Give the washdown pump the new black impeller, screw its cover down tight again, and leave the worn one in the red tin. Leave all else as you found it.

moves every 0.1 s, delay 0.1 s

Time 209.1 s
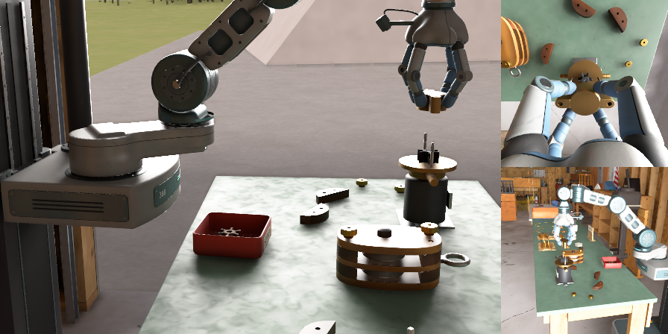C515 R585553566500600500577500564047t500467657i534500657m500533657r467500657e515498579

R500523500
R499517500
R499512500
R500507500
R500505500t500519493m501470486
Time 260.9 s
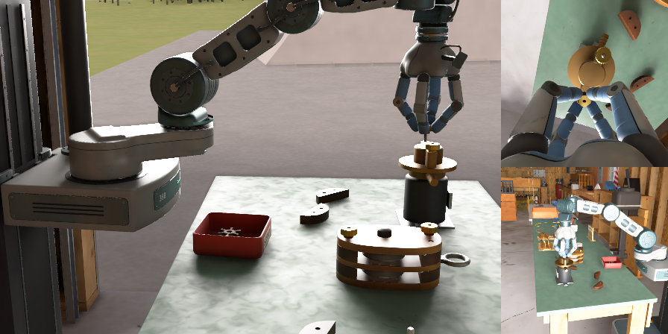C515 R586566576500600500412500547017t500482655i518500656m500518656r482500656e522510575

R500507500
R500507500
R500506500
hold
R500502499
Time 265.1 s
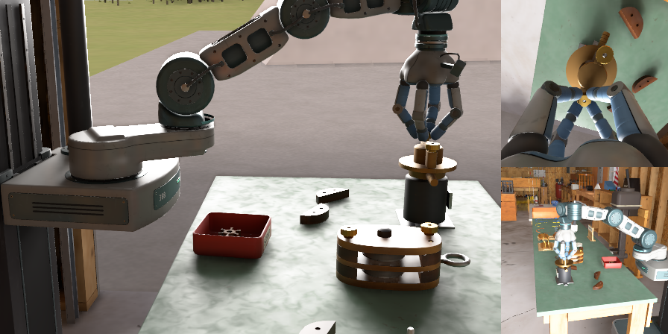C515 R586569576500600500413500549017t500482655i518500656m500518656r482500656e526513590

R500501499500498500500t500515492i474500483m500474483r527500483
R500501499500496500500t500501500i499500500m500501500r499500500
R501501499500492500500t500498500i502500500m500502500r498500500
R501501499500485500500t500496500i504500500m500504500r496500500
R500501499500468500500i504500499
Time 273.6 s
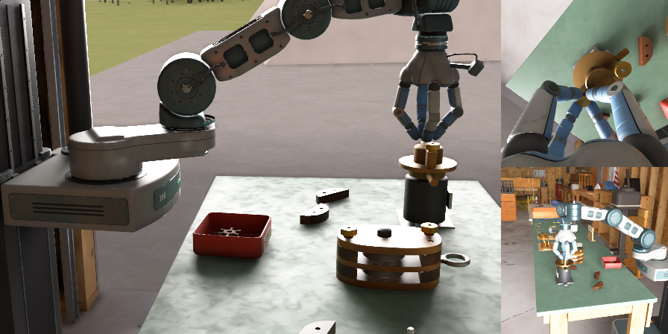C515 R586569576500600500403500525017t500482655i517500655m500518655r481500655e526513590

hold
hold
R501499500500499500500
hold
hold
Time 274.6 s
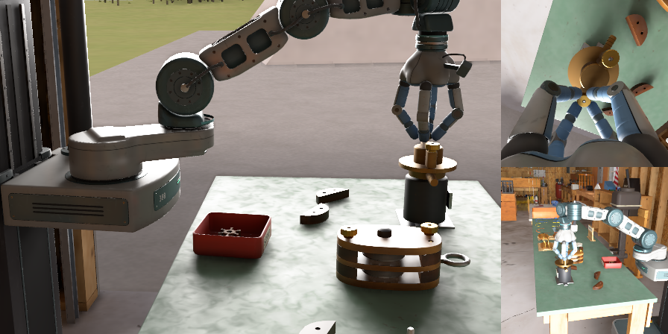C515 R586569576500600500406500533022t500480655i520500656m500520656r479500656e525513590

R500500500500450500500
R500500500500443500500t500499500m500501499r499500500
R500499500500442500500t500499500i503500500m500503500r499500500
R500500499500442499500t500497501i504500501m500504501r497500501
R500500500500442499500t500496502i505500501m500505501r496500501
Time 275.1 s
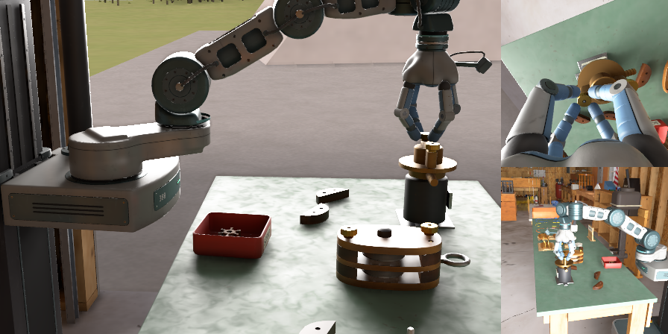C515 R586569576500600500417500444029t500476655i524500656m500524656r476500656e522513592

R500499502500442500500t500496502i504500501m500504501
R500499501500442500500i503500501m500503501r497500501
R500500499500442500500t500498501i502500501
R500500500500442500500
R500500500500442500500
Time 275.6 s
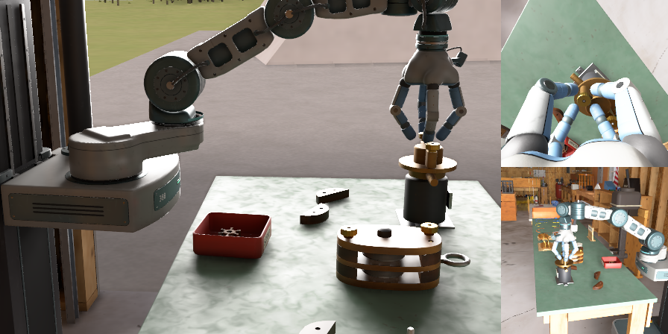C515 R586569576500600500511500401038t500471657i528500657m500529657r471500657e518512592

R500499499501443500500
R500499499501443500500
R500500499500444500500
R500500500500451499500e496504498
R500499499500459499500
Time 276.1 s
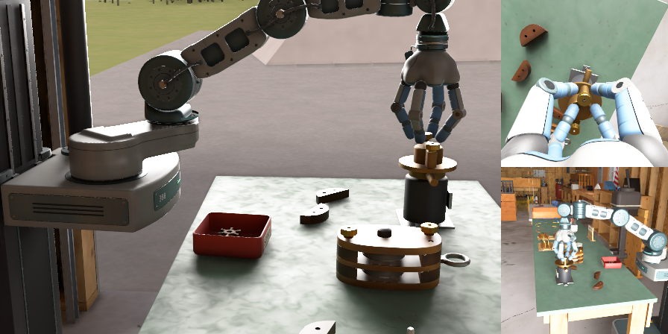C515 R586569576500600500592500460038t500471658i529500657m500529657r471500657e516512590

R500500500500463500500
R500499500500457501500
R500500500500449500500
R500501500500444500500e502500487
R500500501500443500500
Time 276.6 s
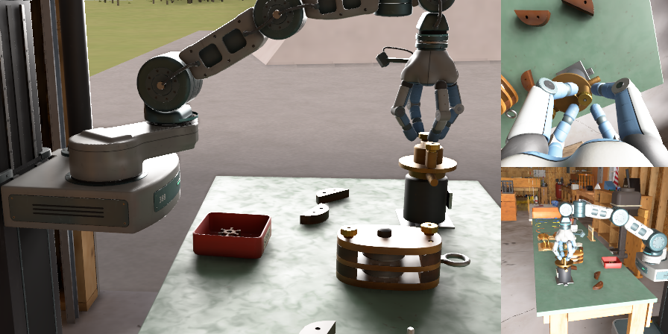C515 R586569576500600500591500541038t500471658i529500657m500529657r471500657e516513587

R500500499501443500500
R500501500501442500500
R500500500500442500500
R499500499500442500500
R500500500501442500500
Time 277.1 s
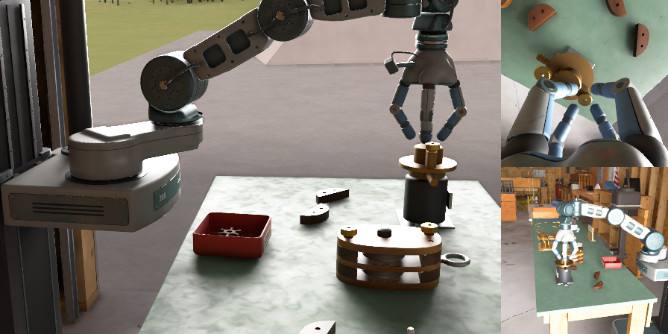C515 R586569576500600499507501600038t500471658i529500657m500529657r471500657e519513580

R500500500501443500500
R500500500500443500500
R499500500500443500500
R500500499500442501500e507500491
R500500499500442501500e505499493
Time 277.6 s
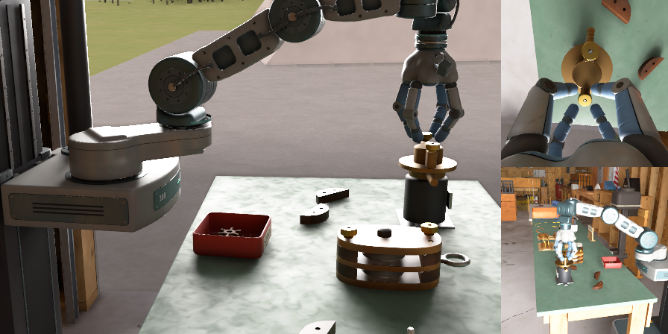C515 R586569576501600500416501554038t500471658i529500657m500529657r471500657e524513573

R499500501501442500500e501499497
R500500500501444500500e500499498
R500500500500462500500
R500500499500484500500
hold
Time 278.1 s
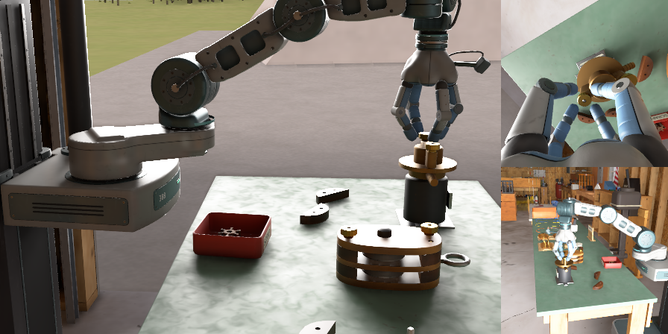C515 R586569576500600500405500469038t500471658i529500657m500529657r471500657e525513572

hold
Rt500504500i497500500m500497500r503500500
Rt500512500i488500500m500489500r511500500
Rm500489500r511500500
Rt500507497i489500496m500490496r510500496
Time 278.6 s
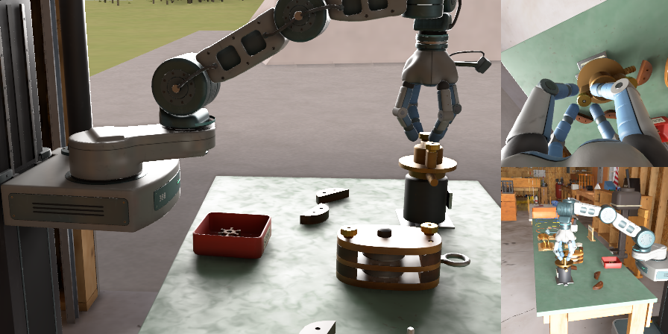C515 R586569576500600500405500468026t500478658i523500658m500523657r477500657e525513572

R500500500t500517490i475500485m500475485r525500485
Rt500521487i470500480m500470480r531500480
R500499500500502500500t500523486i467500477m500466477r534500477
R500499500500520500500t500527482i461500469m500460469r540500469
R500499500500543500500t500528481i460500468m500459468r541500468e491500512
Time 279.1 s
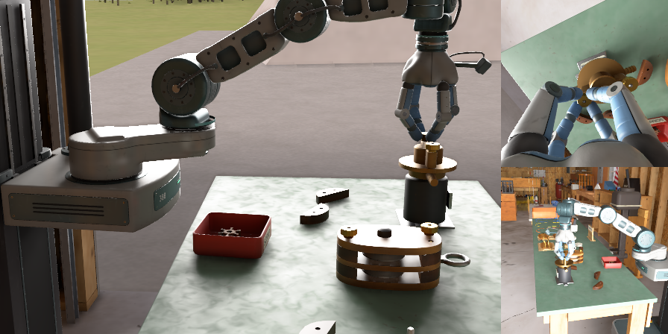C515 R586569576500600500404500473017t500482656i517500656m500519656r481500656e524513572

R500498500500556500500t500529480i458500465m500457465r543500465
R500498500499559500500t500531478i456500461m500455461r545500461
R500498500499559500500
R500498501499559499500
R500498501499559499500
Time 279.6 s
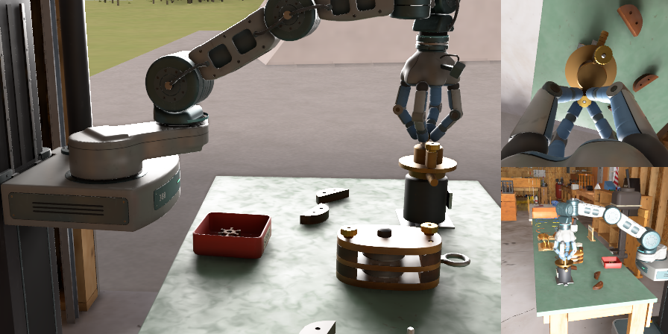C515 R586569576500600501427499568017t500483655i517500656m500518656r481500656e519513579

R500498500500559500500
R501498500500559500500
R501498500499559500500
R501498500499559500500
R501498500499559500500
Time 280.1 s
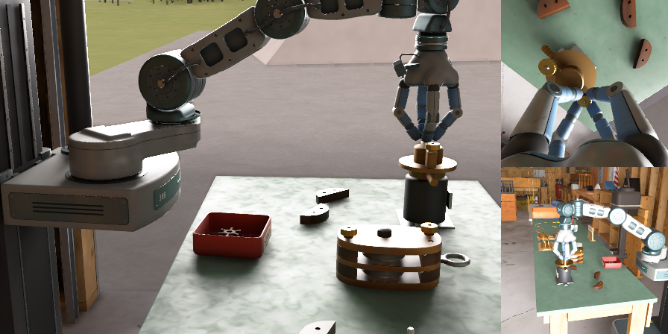C515 R585569576500600500528500596017t500483655i517500656m500518656r482500656e516512586

R501498500500558500500
R501498499500558500500
R501498499500558500500
R501498499500557500500
R501498499500557500500
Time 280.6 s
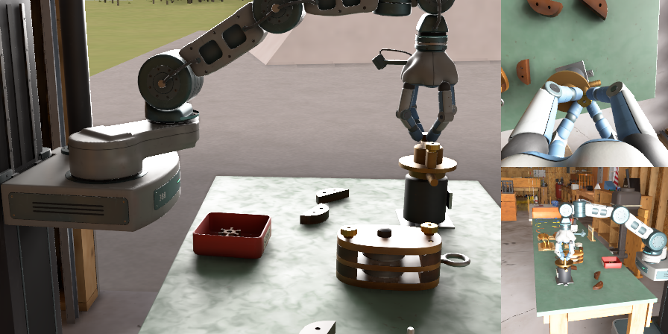C515 R586569576500600500598500521017t500483655i517500656m500518656r482500656e515511589

R501498499500558500500
R500499499500559500500
R500498499500559500500
R500498499500559500500
R500498499500559500500
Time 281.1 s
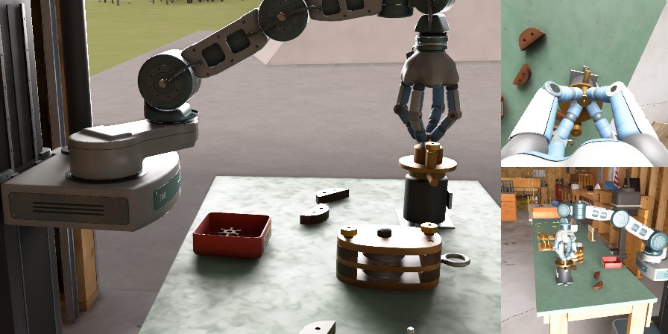C515 R586569576500600501564500423016t500482655i517500656m500518656r482500656e518514592

R500498499499559500500
R500498499500559500500
R500498499500559500500
R500498499500559500500
R499498499500559500500
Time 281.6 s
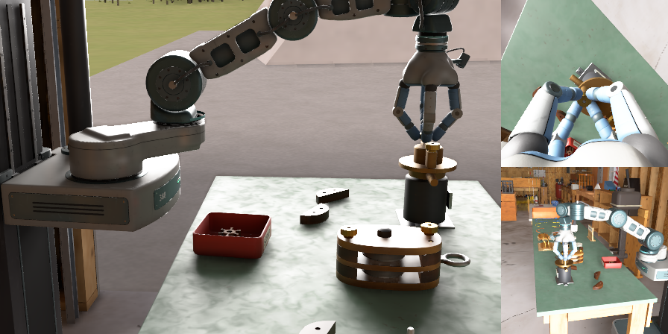C515 R586569576500600500461500408016t500483655i517500656m500518656r481500656e522513592

R499498499500559500500
R500498499500559500500t500530479m500455460r545500460e503500497
R500498500500559500500
R499498500500558500500
R500498500500558500500
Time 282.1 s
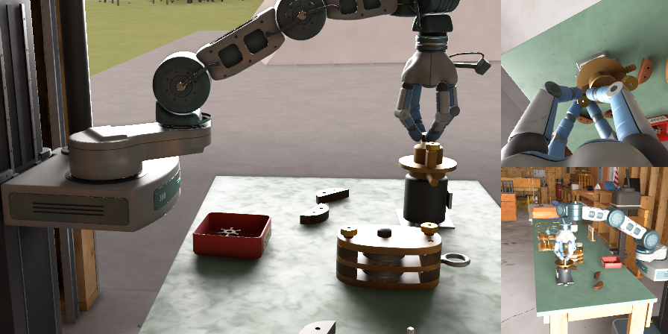C515 R586570576500600500400500493017t500483655i517500656m500518656r482500656e525513591

R500498501500542500500
R500498501500518500500
hold
hold
R500498501500498500500t500527482i459499466m500458465r542499465
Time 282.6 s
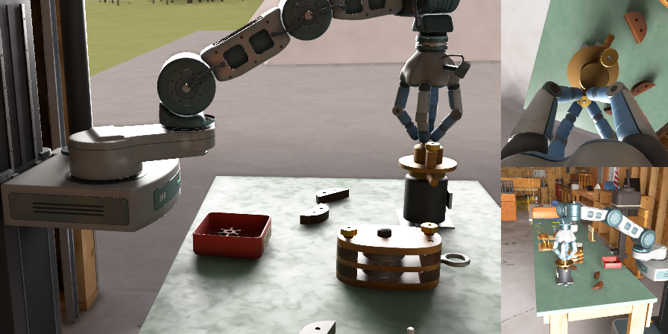C515 R586570576500600500409500541017t500483655i517500656m500518656r482500656e526513589

R500498501500496500500t500513493i479500487m500478487r522500487
R500498501500491499500t500499500i501500500m500501500r499500500
R500498501500484499500t500497500i503500500m500503500r497500500
R500499501500467500500t500496500i504500500m500504500r496500500e494499505
R500500500500451500500
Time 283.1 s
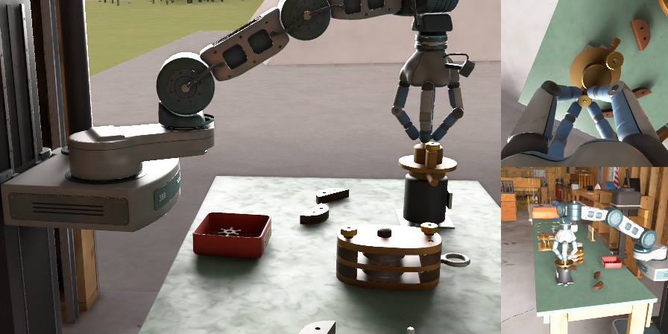C515 R586569576500600500401500515024t500479656i521500656m500522656r478500656e525513591

R499500500500443500500t500498500
R500500500500442500500
R500500499500442500500t500499500i502500500m500501500r499500500
R500500499500442500500t500497501i503500501m500502501r498500501
R500499500500442499500t500497501i504500501m500503501r497500501
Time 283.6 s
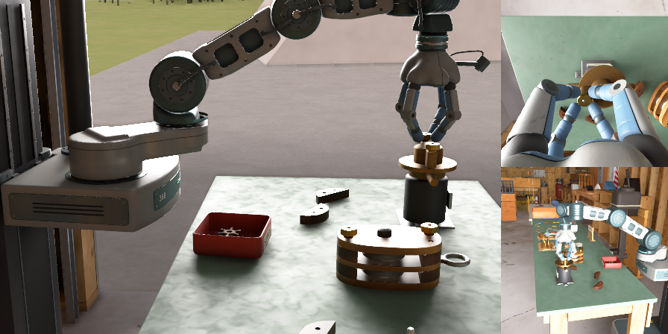C515 R586569576500600500439500421028t500477656i524500656m500524656r476500656e522513592

R500499500500442499500t500497501m500503501r497500501
R500500500500442500500t500498501
R500500500500442500500
R500500499500442500500i501500500
R500499500500443500500m500501500
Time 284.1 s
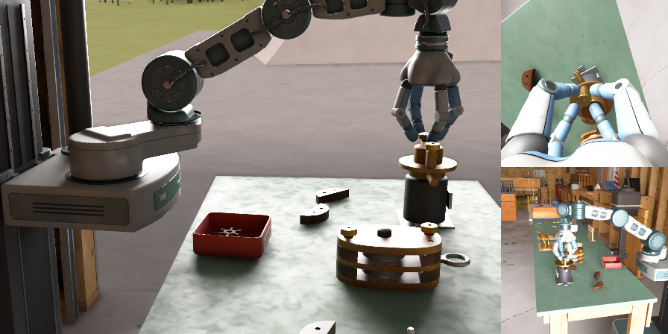C515 R586569576500600500541500409034t500473657i526500657m500526657r474500657e518513592

R500499500500447500500
R500499499501452500500
R500500500501456500500e495493490
R500500500500457500500
R500499499500457500500e500503497
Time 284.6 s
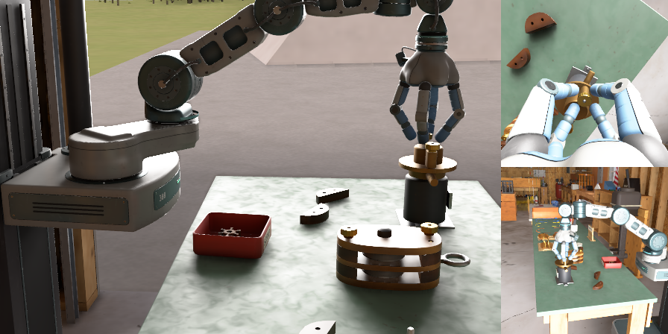C515 R586569576500600500597500475035t500473657i527500657m500527657r474500657e515510589

R500500501500453500500e500502499
R500500501500447500500e499496498
R500500500500443500500e499498500
R500500500500442500500
R500499500500442500500
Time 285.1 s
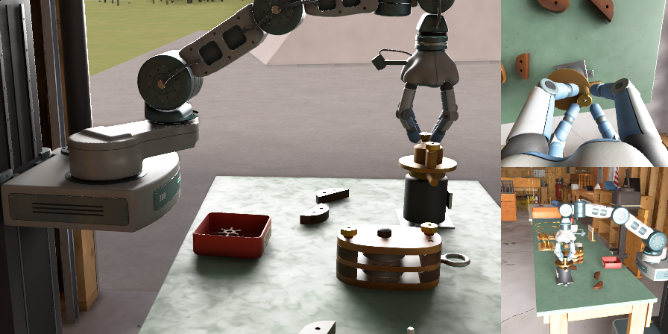C515 R586569576500600500574500567035t500473657i527500657m500527657r474500657e515511588

R500500498500442500500
R500501499500442500500
R500500500500442500500
R500500500500442500500
R500500500501442500500
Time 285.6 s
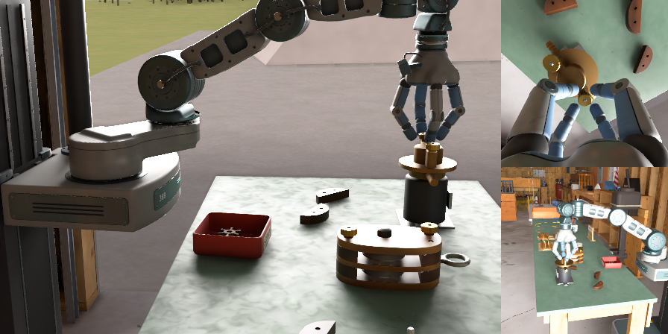C515 R586569576500600499476501597035t500473657i527500657m500527657r474500657e517514583

R500501500501442500500
R499500500501442500500
R499500500500443500500e508499488
R500500500500443500500
R500500500501442500500
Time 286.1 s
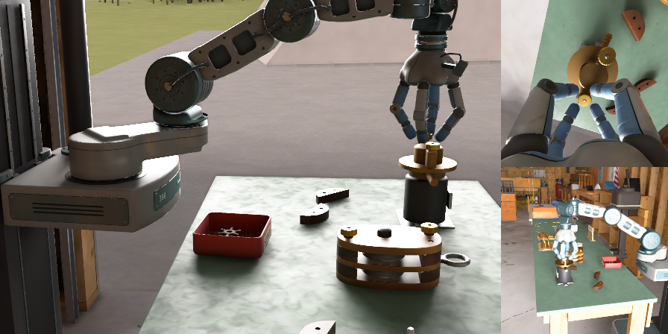C515 R586569576500600499403501525035t500473657i527500657m500527657r474500657e522513577

R500500499501443501500e509498487
R500500499500460501500
R499500501500482500500
hold
R500500499
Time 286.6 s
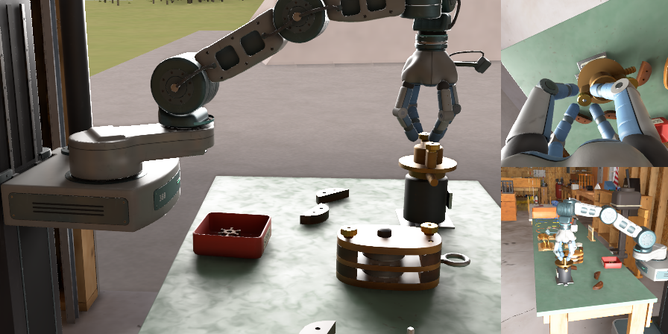C515 R586569576500600500406500466035t500473657i527500657m500527657r474500657e524513573

hold
Rt500502500i499500500m500498500r501500500
Rt500508500i492500500m500491500r508500500
Rt500511495i484500493m500484493r516500493
R500500500t500505500i496500500m500496500r504500500
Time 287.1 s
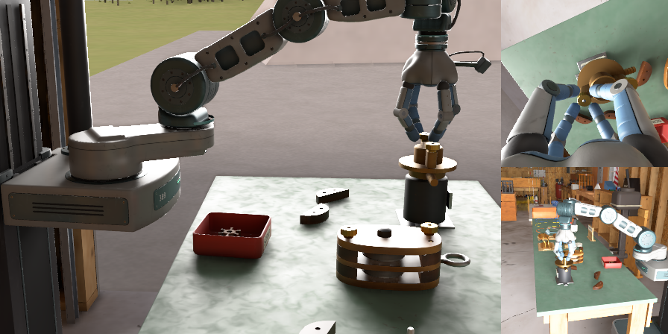C515 R586569576500600500406500467022t500480657i520500656m500520656r479500657e524513573

Rt500498501m500502501r498500501
Rt500511495i484500492m500482491r518500491
Rt500525484i464500475m500463474r537500474
Rt500525484i465500475m500463474r537500474
R500499500500501500500t500522486i467500476m500465475r535500475
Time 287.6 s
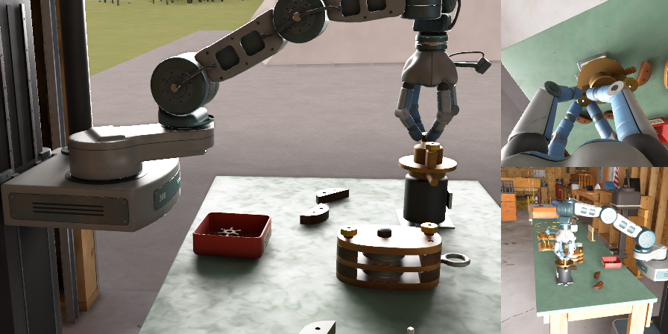C515 R586569576500600500406500467017t500482655i518500655m500518656r481500656e524513573

R500499500500517500500t500522486i466500476m500465475r535500475
R500499500500540500500t500523486i465500475m500464474r536500474
R500499500500554500500t500524485i464500473m500462472r538500472
R500499500500557500500t500527482i460500468m500458467r542500467
R500499500500557500500t500530479i457500463m500455461r545500462
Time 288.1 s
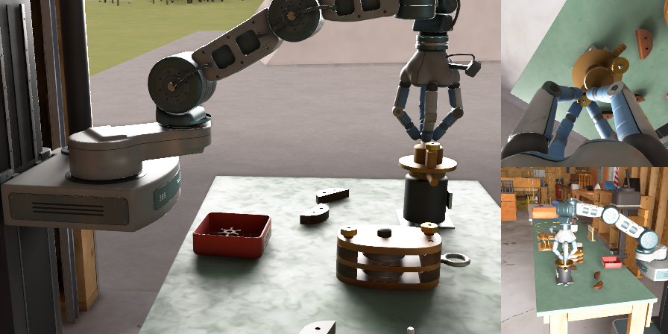C515 R586569576499600500407499536017t500482655i518500655m500518656r482500656e521513576

R500499500499557500500e490501515
R500499500499557500500
R500499500499557500500
R501499500499557500500
R501499500499557500500
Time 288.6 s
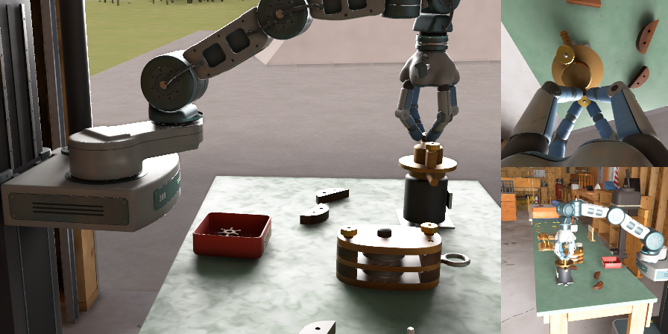C515 R586569576499600501486499599017t500482655i518500655m500518656r482500656e517512583

R501499500499557500500
R501499500499557500500
R501499500499551500500
R501499500500544500500
R501499500500540500500
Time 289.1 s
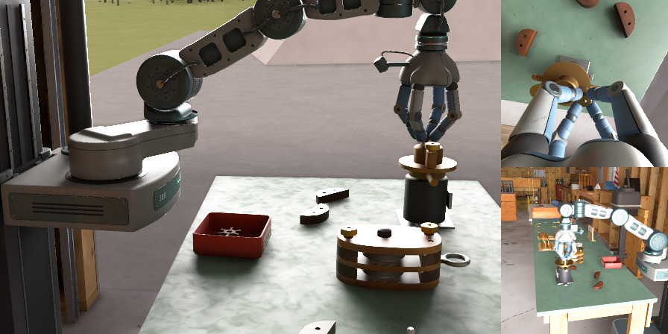C515 R586569576500600500574500567017t500482655i518500655m500518656r482500656e515512588

R501499499500543500500e507506513
R501499499500551500500
R500499500499557499500
R500499500499557500500
R500499499500557500500
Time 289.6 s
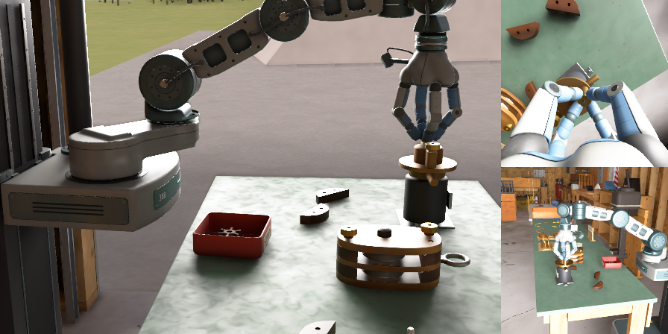C515 R586569576500600500598500480017t500482655i518500655m500518656r482500656e518514593

R500499499500557500500
R500499499500557501500
R500499499500557501500
R500499499500557500500
R500499499500557500500
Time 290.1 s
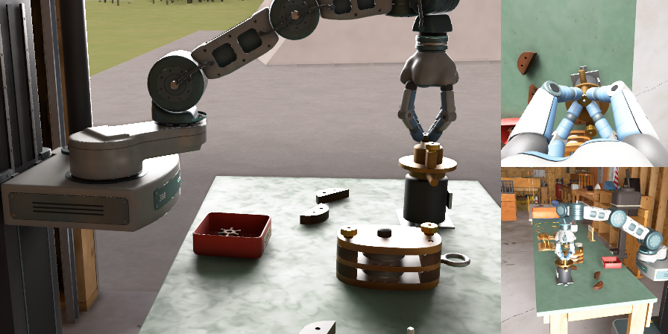C515 R586569576500600500531500405017t500482655i518500655m500518656r482500656e522513592

R500499499500557500500
R500499499500557500500
R500499499500557500500
R500499499500557500500t500529480i457500462r544500461
R500499500500558500500e500499499
